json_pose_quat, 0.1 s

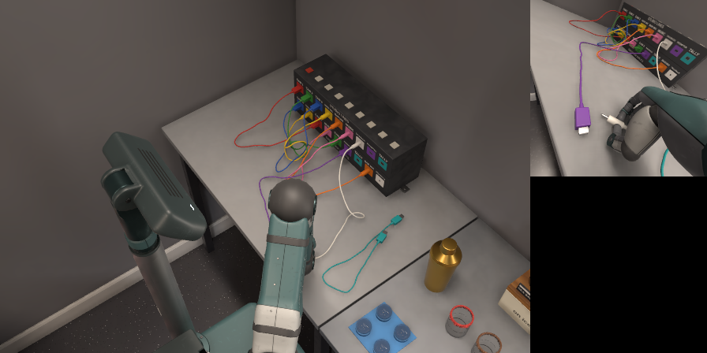R 363 339 -5, -10 19 -98, 87 49 1, 1, tips 18 35 106, 19 57 107, 7 44 64. Base. Camera -132 -382 1497, 30 54 -78, 83 -55 -6
{"arm": {"position": [0.363, 0.339, -0.005], "rotation": [0.092, -0.503, -0.857, -0.058], "gripper": 0.001, "thumb": [0.018, 0.035, 0.106], "index": [0.019, 0.057, 0.107], "middle": [0.007, 0.044, 0.064]}, "base": [0.000, 0.000, 0.000]}

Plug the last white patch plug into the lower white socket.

{"arm": {"position": [0.372, 0.341, -0.007], "rotation": [0.179, -0.606, -0.762, -0.145], "gripper": 0.000, "thumb": [0.018, 0.037, 0.105], "index": [0.019, 0.055, 0.106]}}
